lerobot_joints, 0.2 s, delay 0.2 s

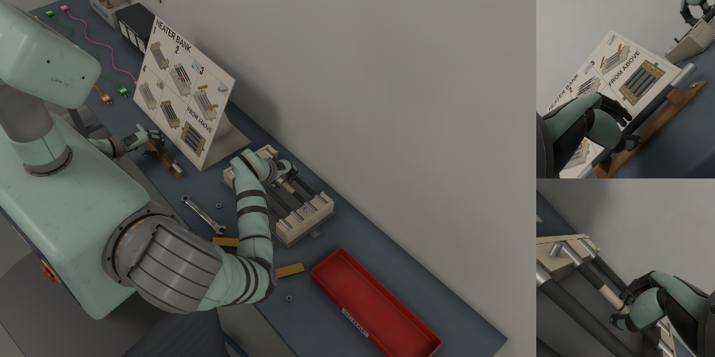R joints 27 4 -41 83 9 -88 85, 491 -30 47, 14 -3 -99, 98 -15 14, 26, tips 13 20 104, 18 59 105, 4 59 105. L joints -24 38 -9 103 -7 1 40, 352 354 28, 57 -9 -82, -81 13 -57, 26, tips 13 -20 105, 18 -59 105, 3 -59 105. Torso joints 393. Base. Camera -108 -540 1011, 46 44 -77, 68 -74 -1
{"right_j1.pos": 27.1, "right_j2.pos": 4.4, "right_j3.pos": -40.7, "right_j4.pos": 83.3, "right_j5.pos": 8.6, "right_j6.pos": -88.4, "right_j7.pos": 85.4, "right_grip.pos": 33, "right_thumb_x.pos": 12.8, "right_thumb_y.pos": 20.0, "right_thumb_z.pos": 104.2, "right_index_x.pos": 17.6, "right_index_y.pos": 59.2, "right_index_z.pos": 105.2, "right_middle_x.pos": 3.6, "right_middle_y.pos": 58.5, "right_middle_z.pos": 105.1, "left_j1.pos": -24.4, "left_j2.pos": 38.0, "left_j3.pos": -9.0, "left_j4.pos": 103.5, "left_j5.pos": -7.3, "left_j6.pos": 0.7, "left_j7.pos": 39.5, "left_grip.pos": 32, "left_thumb_x.pos": 12.8, "left_thumb_y.pos": -20.4, "left_thumb_z.pos": 104.5, "left_index_x.pos": 17.9, "left_index_y.pos": -58.7, "left_index_z.pos": 105.2, "left_middle_x.pos": 3.4, "left_middle_y.pos": -58.8, "left_middle_z.pos": 105.2, "t1.pos": 393.1, "forward.pos": 0.0, "left.pos": 0.0, "turn_left.pos": 0.0}

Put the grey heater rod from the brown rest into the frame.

{"right_j1.pos": 27.1, "right_j2.pos": 4.4, "right_j3.pos": -40.7, "right_j4.pos": 83.3, "right_j5.pos": 8.6, "right_j6.pos": -88.3, "right_j7.pos": 85.4, "right_grip.pos": 22, "right_thumb_x.pos": 12.8, "right_thumb_y.pos": 24.1, "right_thumb_z.pos": 104.2, "right_index_x.pos": 17.6, "right_index_y.pos": 54.2, "right_index_z.pos": 105.2, "right_middle_x.pos": 3.6, "right_middle_y.pos": 53.5, "right_middle_z.pos": 105.1, "left_j1.pos": -24.3, "left_j2.pos": 38.0, "left_j3.pos": -9.1, "left_j4.pos": 103.3, "left_j5.pos": -7.3, "left_j6.pos": 0.7, "left_j7.pos": 39.5, "left_grip.pos": 20, "left_thumb_x.pos": 12.9, "left_thumb_y.pos": -25.9, "left_thumb_z.pos": 104.5, "left_index_x.pos": 17.9, "left_index_y.pos": -54.6, "left_index_z.pos": 105.2, "left_middle_x.pos": 3.4, "left_middle_y.pos": -53.6, "left_middle_z.pos": 105.2, "t1.pos": 393.1, "forward.pos": 0.0, "left.pos": 0.1, "turn_left.pos": 0.0}
